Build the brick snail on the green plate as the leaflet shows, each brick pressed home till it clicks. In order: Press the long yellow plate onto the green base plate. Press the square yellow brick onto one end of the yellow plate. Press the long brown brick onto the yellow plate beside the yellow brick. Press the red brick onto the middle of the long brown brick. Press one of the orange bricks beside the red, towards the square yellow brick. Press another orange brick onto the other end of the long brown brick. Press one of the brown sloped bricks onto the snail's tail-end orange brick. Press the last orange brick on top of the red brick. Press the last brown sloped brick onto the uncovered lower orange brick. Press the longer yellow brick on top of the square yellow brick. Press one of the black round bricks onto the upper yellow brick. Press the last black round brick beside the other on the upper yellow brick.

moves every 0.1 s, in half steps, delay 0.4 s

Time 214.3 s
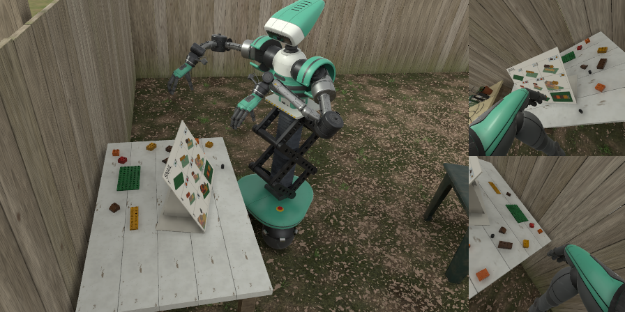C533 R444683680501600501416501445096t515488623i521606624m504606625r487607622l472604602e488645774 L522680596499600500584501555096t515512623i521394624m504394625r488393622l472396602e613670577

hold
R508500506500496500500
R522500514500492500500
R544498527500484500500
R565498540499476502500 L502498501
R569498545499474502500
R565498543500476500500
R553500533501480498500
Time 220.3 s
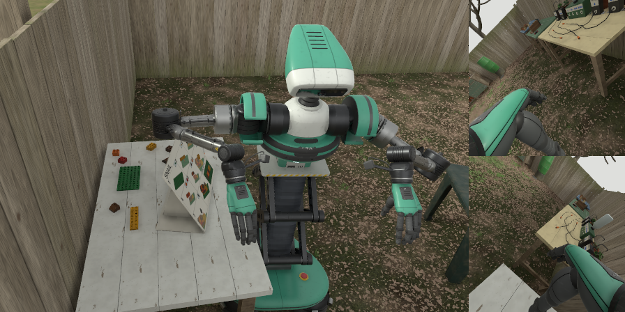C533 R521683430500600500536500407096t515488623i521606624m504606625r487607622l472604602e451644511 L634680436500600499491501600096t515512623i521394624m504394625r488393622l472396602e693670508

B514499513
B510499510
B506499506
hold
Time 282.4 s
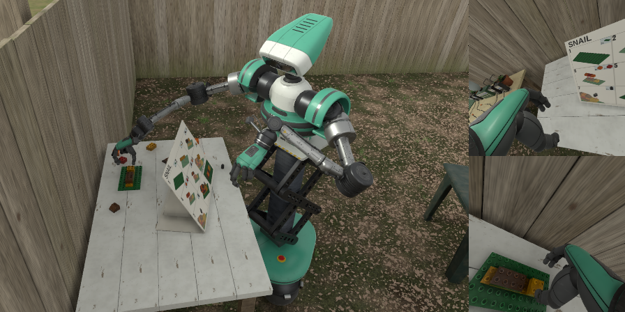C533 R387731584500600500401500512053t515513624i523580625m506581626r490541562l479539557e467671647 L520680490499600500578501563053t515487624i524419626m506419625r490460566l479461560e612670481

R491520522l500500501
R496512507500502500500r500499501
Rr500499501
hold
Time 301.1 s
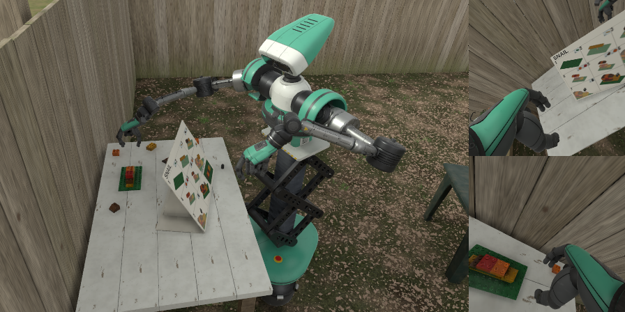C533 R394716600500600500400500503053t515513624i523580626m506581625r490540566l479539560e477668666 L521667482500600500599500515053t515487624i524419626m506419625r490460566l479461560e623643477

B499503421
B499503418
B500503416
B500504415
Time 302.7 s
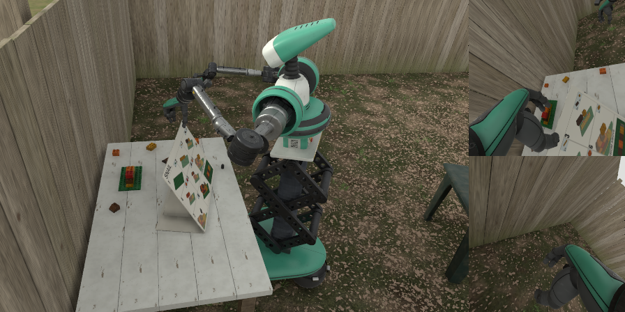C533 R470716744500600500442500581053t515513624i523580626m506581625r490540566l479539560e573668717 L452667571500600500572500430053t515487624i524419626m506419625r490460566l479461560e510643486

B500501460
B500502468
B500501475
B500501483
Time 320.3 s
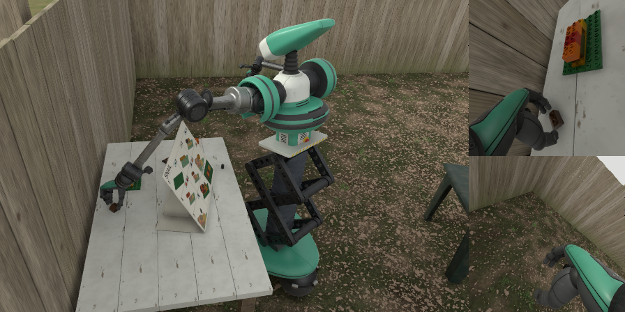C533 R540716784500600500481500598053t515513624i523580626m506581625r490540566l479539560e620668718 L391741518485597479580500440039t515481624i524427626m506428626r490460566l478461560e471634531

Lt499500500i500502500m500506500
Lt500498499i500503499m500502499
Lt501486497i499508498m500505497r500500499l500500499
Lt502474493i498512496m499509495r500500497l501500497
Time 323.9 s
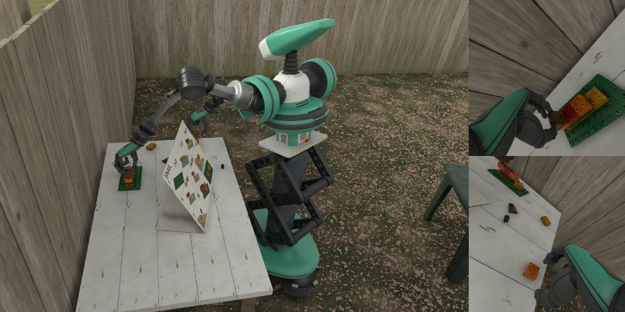C533 R465735657500600500401500484053t515513624i523580626m506581625r490540566l479539560e567682692 L398725556505597474599500516025t515476624i524435626m506437625r489457555l478458551e471616542

hold
hold
R501500501500498500500
hold
R500500500500500500500
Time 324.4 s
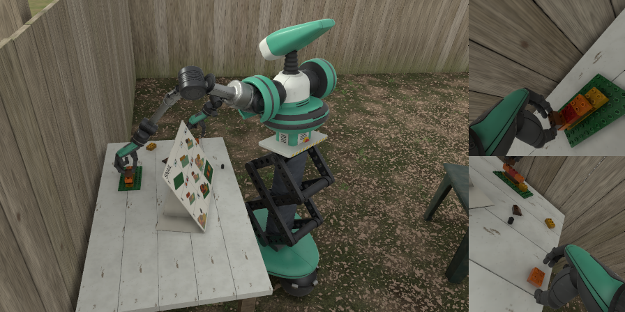C533 R464737655500600500401500483053t515513624i523580626m506581625r490540566l479539560e566683692 L398725556505597474599500516025t515476624i524436626m506437625r489457555l478458551e471616542

hold
hold
R501506496t500503500i500497500m500497500 L500502503500496503500
R501514493t500506500i500495500m500495500 L499504507499492504500
R500522492i500495500 L500508506499492504500
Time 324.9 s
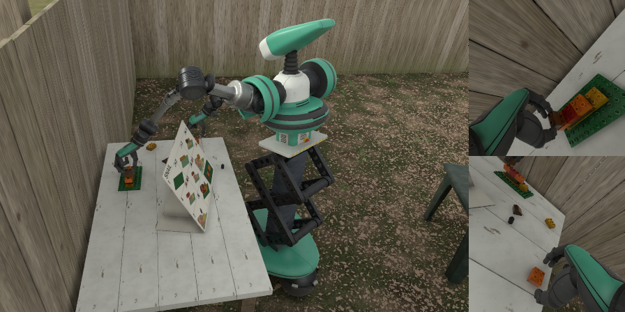C533 R464737655500600500402500482053t515513624i523580626m506581625r490540566l479539560e566683692 L398725556505597474599500516025t515476624i524436626m506437625r489457555l478458551e471616542

R500524494t500504500i500495500m500495500 L499510501
R500522497t500503500i500495500m500495500 L499508499
R500516500t500503500i500495500 L499506499
R500508500t500503500i500495500m500495500 L499506496
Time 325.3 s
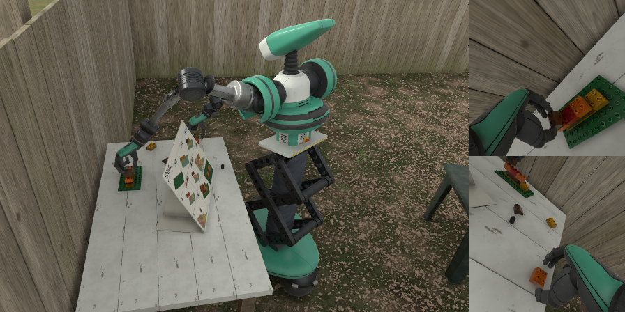C533 R464740654500600500402500482044t515517624i523576626m506577625r490540566l479539560e566684690 L398726557503597474598502520025t515476624i524436626m506437625r489457555l478458551e470618542

Rt500503500i500494500m500495500 L499506496
Rt500503500i500494500 L499510496t503475492i498513495
Rt500503500i500494500m500495500 L500512497t504472491i498514495m499512495
Rt500499500i500499499m500495500 L500516500497500500500t505469489i498515495m499514494
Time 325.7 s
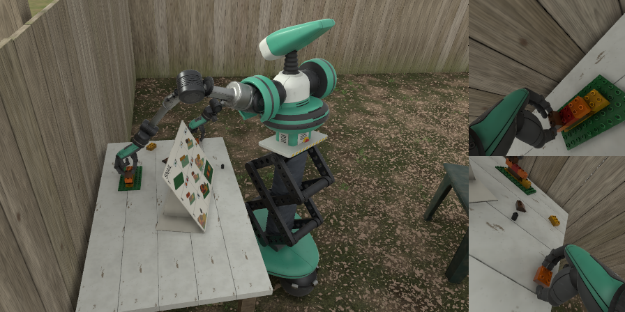C533 R464743654500600500402500482035t515521624i523570626m506571625r490540566l479539560e566685689 L397727557503597474598502520025t515476625i524436626m506437625r489457555l478458551e469620541

Rm500495500 L501518501496500499500t506467489i498516495
Rt500507499i500495499m500498499 L501522501496500499500
Rt501521495i499490498m500495497r500501498l500501498 L501526499494498497500
Rt502531491i498485496m499490495r500500497l501500497 Lt505468489m500515493
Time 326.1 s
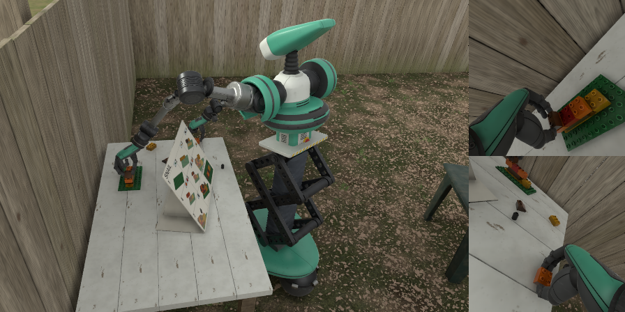C533 R465743654500600500402500482029t515521624i524565626m506566625r490540566l479539560e566685689 L397728557502596473598503520025t514477624i524437625m506437625r489457555l478458551e469621541

Rt503532489i498484494m499487494l501501497
Ri497483494m499486494r500500497l501501497
Rr500500497
Rl500500498 L504524496
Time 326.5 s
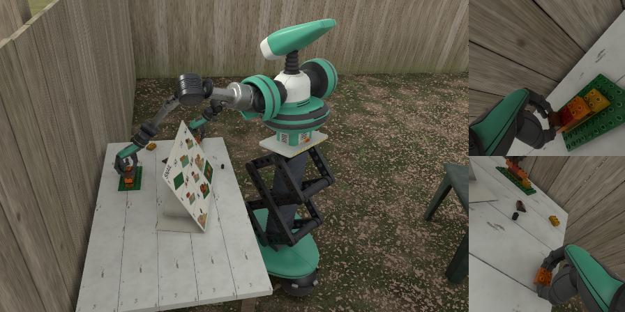C533 R465743654500600500402500482026t515523624i524564625m506566625r490540564l479540558e566685689 L397728557503595469598504521024t512476624i524437625m506437625r489457555l478458551e468623541

Rt504530490r500500497l500500498
L504524496
Ri498482494r500501497l500501498
R496502499
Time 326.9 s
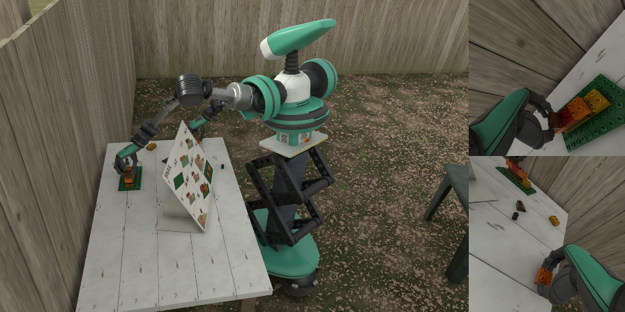C533 R465743654500600500402500482026t515524624i523564625m506565625r491540561l479540555e566685689 L397728557502595469598504521024t509476624i525438625m507436626r489457555l478458551e468623541

R493504499
Rr499501499l500501498
hold
hold
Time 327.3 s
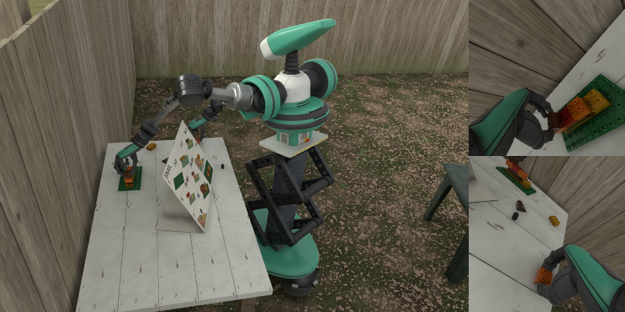C533 R465743654500600500402500482026t515524624i523564625m506565625r491541558l479541552e566685689 L397728557502595469598504521024t509476624i525438625m507436626r489457555l478458551e468623541

Rr500501499
hold
hold
hold
hold
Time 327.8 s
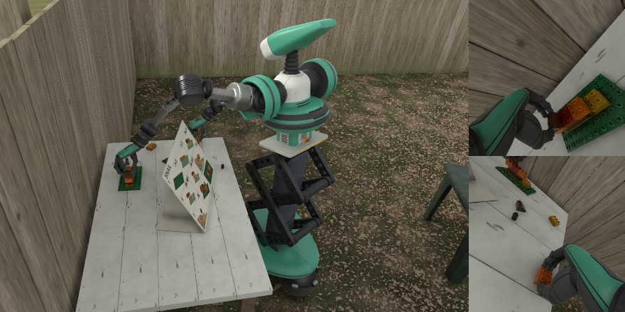C533 R464743654500600500402500482026t515524624i523564625m506565625r490542556l478542551e566685689 L397728557502595469598504521024t509476624i525438625m507436626r489457555l478458551e468623541

hold
hold
hold
hold
hold
hold
hold
hold
hold
hold
hold
hold
hold
hold
Rm500487495r500501500
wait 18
Ri498481493
hold
hold
hold
hold
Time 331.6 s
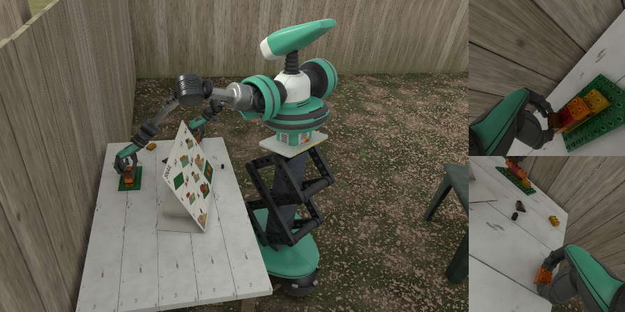C533 R464743654500600500402500482026t515524624i523564625m506565625r490543556l478542551e566685689 L397728557502595469598504521024t509476624i525438625m507436626r489457555l478458551e468623541

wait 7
Rt505531490
hold
hold
hold
Rm499488496
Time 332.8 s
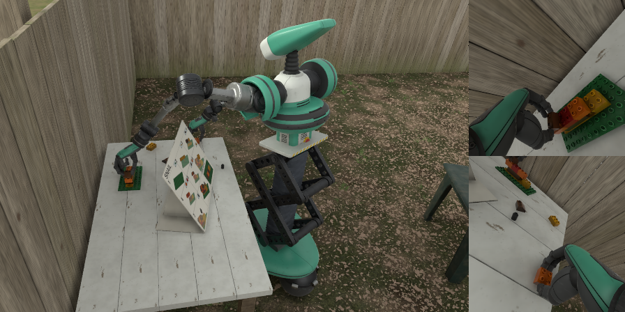C533 R464743654500600500402500482026t515524624i525564625m506565625r490543556l478542551e566685689 L397728557502595469598504521024t509476624i525438625m507436626r489457555l478458551e468623541

hold
hold
hold
hold
hold
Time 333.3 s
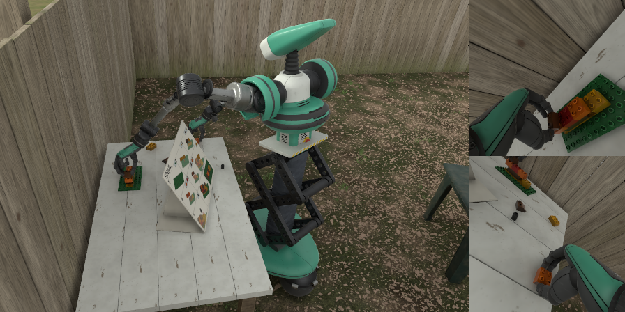C533 R464743654500600500402500482026t515524624i525563625m506565625r490543556l478542551e566685689 L397728557502595469598504521024t509476624i525438625m507436626r489457555l478458551e468623541

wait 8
Ri496480492
hold
hold
hold
hold
hold
hold
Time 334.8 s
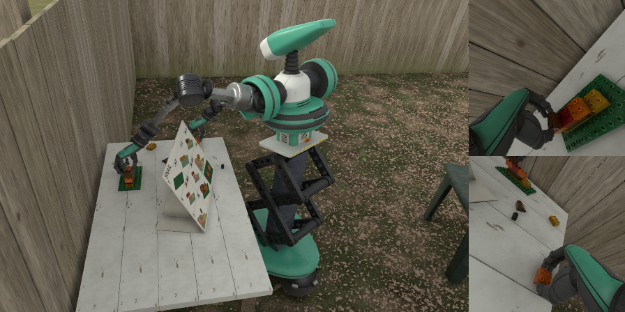C533 R464743654500600500402500482026t515523624i524563625m506565625r490543556l478542551e566685689 L397728557502595469598504521024t509476624i525438625m507436626r489457555l478458551e468623541

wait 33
Rt503531489m500489495
hold
hold
hold
hold
hold
hold
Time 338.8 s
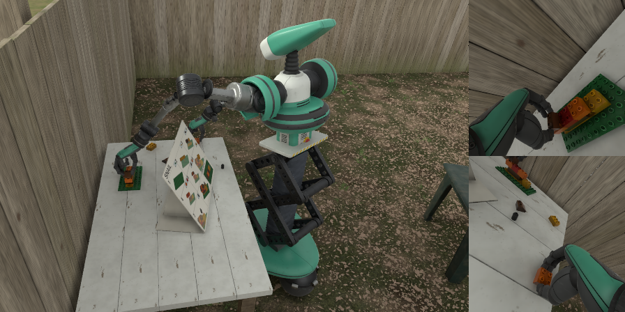C533 R464743654500600500402500482026t515523624i523563625m506565625r490543556l478542551e566685689 L397728557502595469598504521024t509476624i525438625m507436626r489457555l478458551e468623541

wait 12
L504516496
L504510496503500497500
L503504494
L503498494504500499500
L504492496504500499500
L501486499506500500500t506469490i496516494
hold
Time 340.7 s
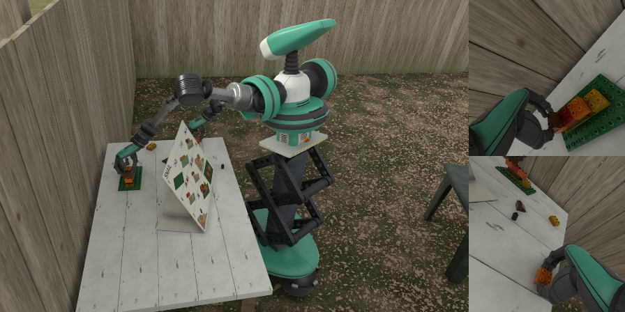C533 R464743654500600500402500482026t515523624i523563625m506564625r490543556l478542551e566685689 L397728557503596470598504521024t510475624i525437625m507436626r489457555l478458551e469622541

L500494500
hold
hold
hold
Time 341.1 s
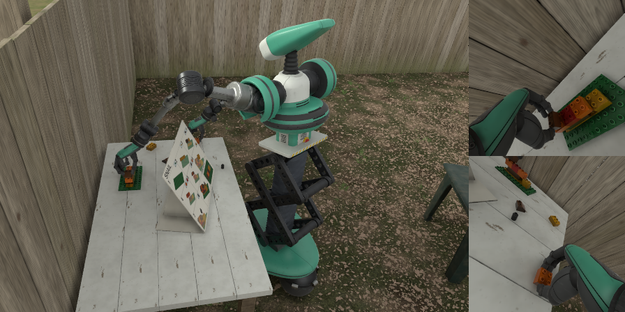C533 R464743654500600500402500482026t515523624i523563625m506564625r490543556l478542551e566685689 L397726556503596474598503521024t511475624i524437626m507436626r489457555l478458551e470619541

hold
Lt506470490
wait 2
L500502503501492501500
L501502507501484504500e494508503
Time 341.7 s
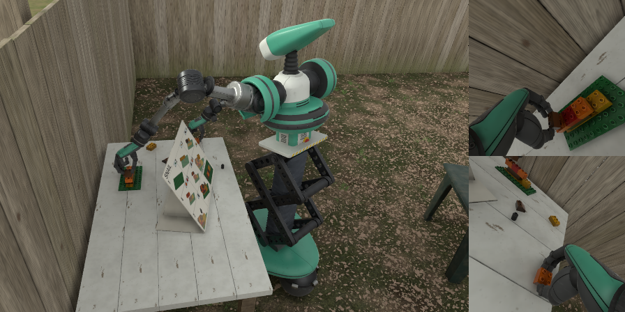C533 R464743654500600500402500482026t515523624i523563625m506564625r490543556l478542551e566685689 L397725556503596474598503521024t510475624i524437626m507436626r489457555l478458551e470619541

L501500507500480506500
L501500507499482507500
L501504504
L501506501501496501500
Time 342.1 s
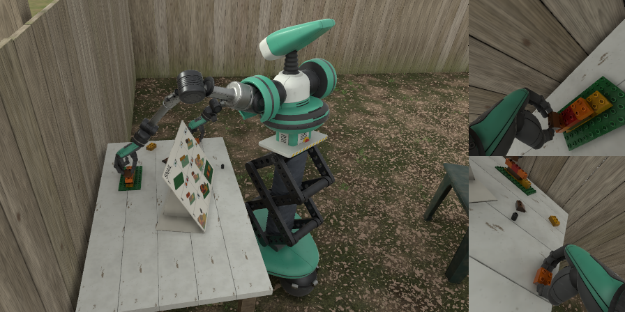C533 R464743654500600500402500482026t515523624i523563625m506564625r490543556l478542551e566685689 L397726557503597475596504526024t509475624i524437626m507436626r489457555l478458551e469620541

L500504497t505470490i498516494
Rt505531490m499489496 L500504497500500500500
L499506496
L499506496
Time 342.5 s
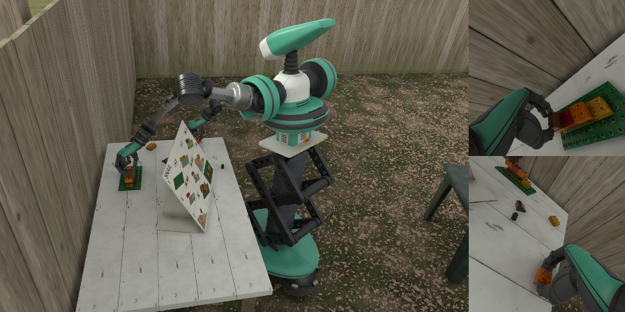C533 R464743654500600500402500482026t515523624i523563625m506564625r490543556l478542551e566685689 L398726558502597475594507534024t509475624i524437626m507436626r489457555l478458551e469622541

L499504496
L499504496t509471491m498518492
hold
hold
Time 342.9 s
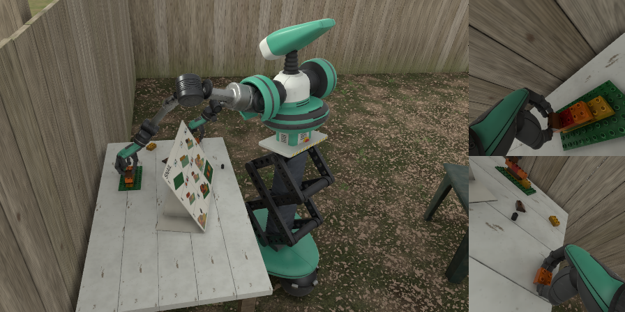C533 R464743654500600500402500482026t515523624i523563625m506565625r490543556l478542551e566685689 L397727557502597475594507534023t506474623i525438625m507436626r489457555l478458551e468623541

hold
R500502500 Lt510472491i496518493m501504499
Lt509473490i495520492m501500500
Lt508473490i495521492m501498502
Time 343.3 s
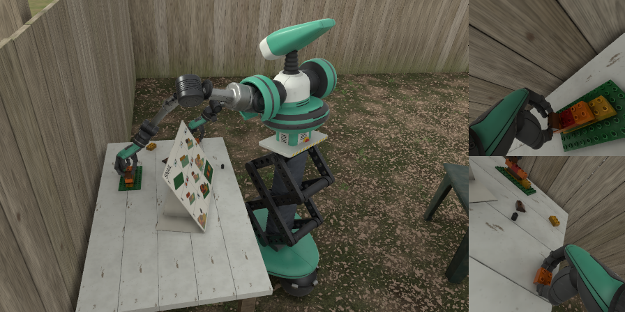C533 R464743654500600500402500482026t515523624i523563625m506564625r490543556l478542551e566685689 L397727557502597475594507534017t507472623i525436626m505444622r489457555l478458551e468623541

hold
hold
L499502501t503487496i497512496m500499501
L499500501t500501500i499500500m500501500
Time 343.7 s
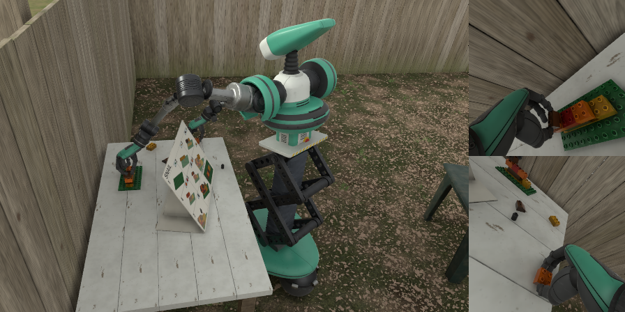C533 R464743654500600500402500482026t515523624i523563625m506564625r490543556l478542551e566685689 L397727557502597475594507534016t510471623i525434626m505447621r489457555l478458551e468623541

L500498500i500499500m500499500
L500496500t500501500i500499500m500498500
L501492501t500501500i500499500m500497500
L501490501t500502500i500498500m500496501
L501490501t502508500i499493499m500486502r500501504l500502503
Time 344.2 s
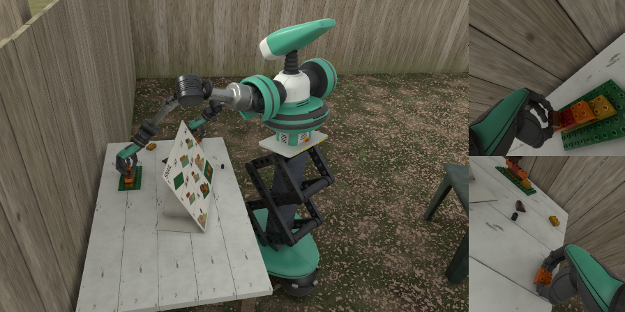C533 R464743654500600500402500482026t515523624i523563625m506564625r490543556l478542551e566685689 L397727557503597475594507534018t510473623i525432626m505448621r489457555l478458551e468623541

L500492500t504513501i499489499m500479504l500501503
L500492500t504511501i499490499m501480503r500502507l501503504
L500494500t503506501i499494500m501487502r500501504l501501505
L500496500t502502500i499498500l500500503
